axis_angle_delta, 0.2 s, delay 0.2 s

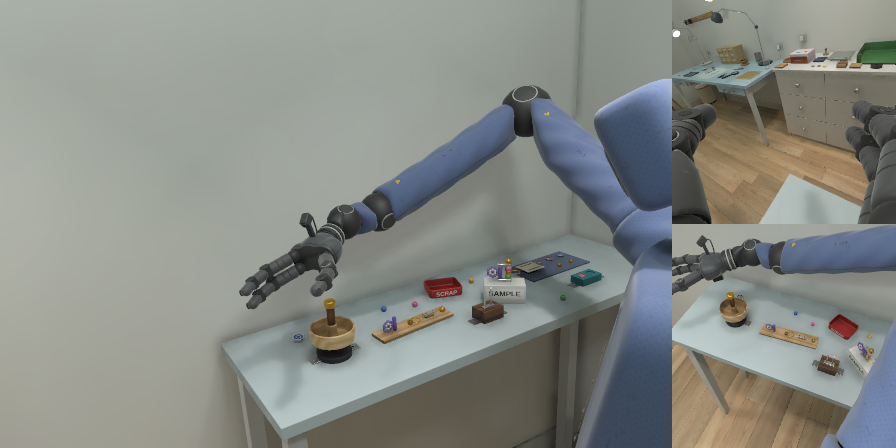R 662 178 1077, -26 95 -19, 95 21 -24, 138, tips 0 -81 177, 15 79 179, -15 79 179. Camera -82 794 1505, 66 -68 -30, -73 -67 -8

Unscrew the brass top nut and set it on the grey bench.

position: 0.4 -1.8 -0.5; rotation: -0.46 0.83 -0.31 38.4; gripper: 11.3; thumb: 0.0 1.1 -0.1; index: 0.0 -1.8 -0.1; middle: 0.0 -1.8 -0.1
